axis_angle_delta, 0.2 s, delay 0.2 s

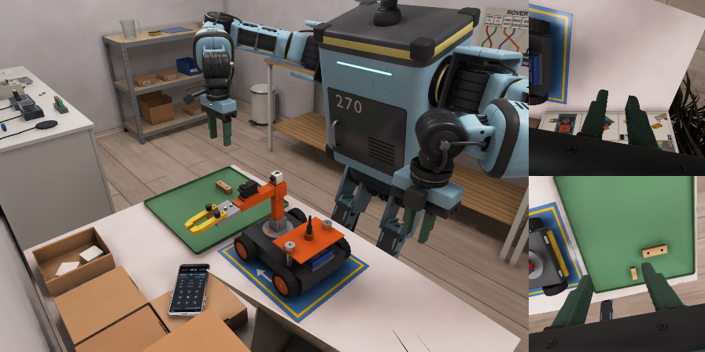R 412 -260 1060, 3 0 -100, 0 -100 0, 60. L 363 335 1048, 0 0 -100, 1 100 0, 23. Base. Camera 945 579 1517, -55 -66 -51, -76 65 -2

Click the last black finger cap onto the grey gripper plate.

right position: -4.5 -6.4 -0.8; rotation: -0.16 0.99 -0.02 1.7
left position: 0.0 0.0 0.0; rotation: 0.92 -0.39 -0.07 0.1
base: 0.0 0.0 0.0
